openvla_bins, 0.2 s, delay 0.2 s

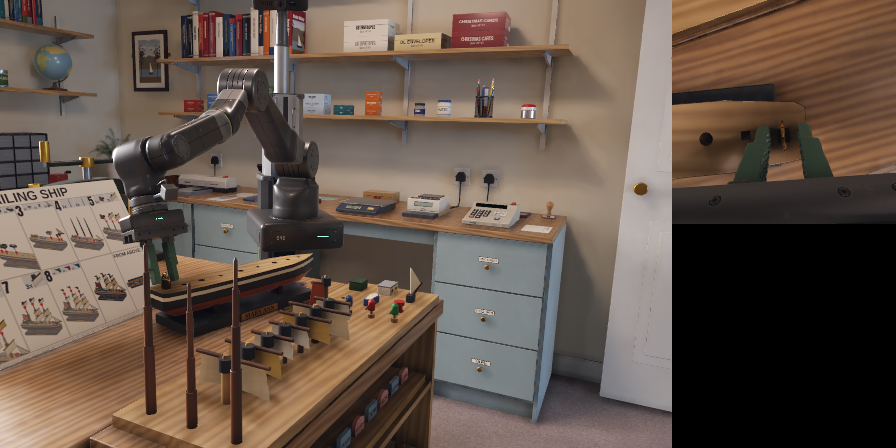R -321 98 1046, 22 98 -3, -65 12 -75, 26. Base. Camera 403, 3 -98 -18

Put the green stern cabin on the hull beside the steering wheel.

142 111 135 131 141 134 116 128 128 128
